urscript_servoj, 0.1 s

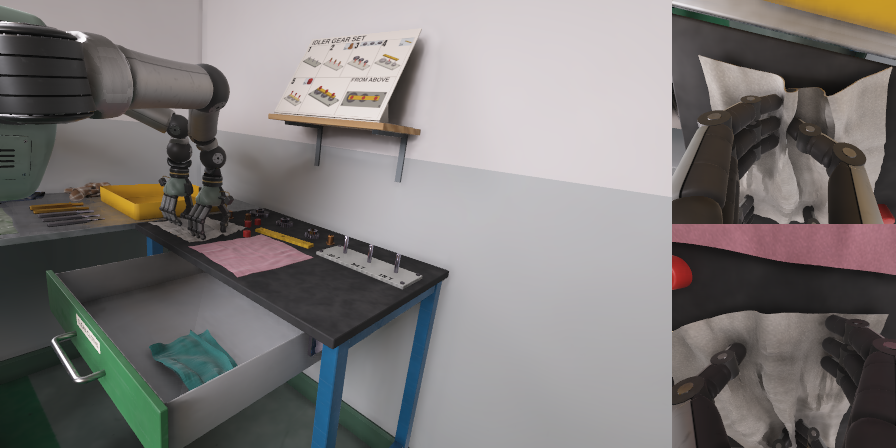R joints 99 -9 -126 57 -62 28 -17, 610 33 807, -1 0 -100, -100 6 1, 76, tips 0 -48 145, 23 47 146, 0 46 146, -23 46 146. L joints 100 23 -122 75 -66 17 -42, 619 197 807, -2 1 -100, 100 -8 -2, 4, tips 0 10 143, 23 -12 146, 0 -11 146, -23 -12 146. Torso joints 665. Base. Camera -159 -790 1153, 87 43 -25, 47 -88 11
servoj([1.7254, -0.1589, -2.1975, 0.9874, -1.0898, 0.4823, -0.2929]) # right
rq_move(101) # right
set_thumb([0.000, -0.048, 0.145]) # right
set_index([0.023, 0.047, 0.146]) # right
set_middle([0.000, 0.046, 0.146]) # right
set_ring([-0.023, 0.046, 0.146]) # right
servoj([1.7476, 0.3964, -2.1306, 1.3019, -1.1478, 0.2906, -0.7296]) # left
rq_move(248) # left
set_thumb([0.000, 0.010, 0.143]) # left
set_index([0.023, -0.012, 0.146]) # left
set_middle([0.000, -0.011, 0.146]) # left
set_ring([-0.023, -0.012, 0.146]) # left
set_torso([0.665])
set_base([0.000, 0.000, 0.0000])

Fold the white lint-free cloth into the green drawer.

servoj([1.7200, -0.1618, -2.2016, 0.9789, -1.0876, 0.4866, -0.2968]) # right
rq_move(174) # right
set_thumb([0.000, -0.019, 0.141]) # right
set_index([0.023, 0.032, 0.145]) # right
set_middle([0.000, 0.031, 0.145]) # right
set_ring([-0.023, 0.031, 0.145]) # right
servoj([1.7427, 0.3945, -2.1331, 1.2966, -1.1447, 0.2903, -0.7319]) # left
rq_move(237) # left
set_thumb([0.000, 0.013, 0.144]) # left
set_index([0.023, -0.013, 0.146]) # left
set_middle([0.000, -0.013, 0.146]) # left
set_ring([-0.023, -0.013, 0.146]) # left
set_base([0.000, 0.000, 0.0004])
